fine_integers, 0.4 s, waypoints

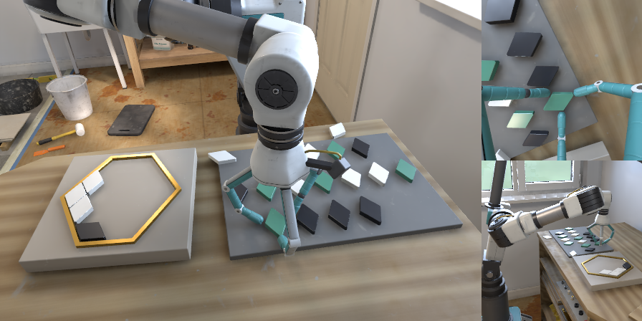R 636 -24 -3, 0 0 -100, 60 -80 0, 48, tips 0 -30 168, 27 16 169, -27 15 168. Base. Camera 994 -83 458, -77 1 -63, 5 100 -5
63564,-2420,-346,-29800,-9900,-9,4835,0,-3009,16829,2652,1574,16881,-2664,1548,16800,0,0,0

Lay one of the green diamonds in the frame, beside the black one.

63592,-2416,-385,-29798,-9905,-15,3959,0,-2509,16729,2202,1274,16681,-2164,1248,16700,-1,-7,0
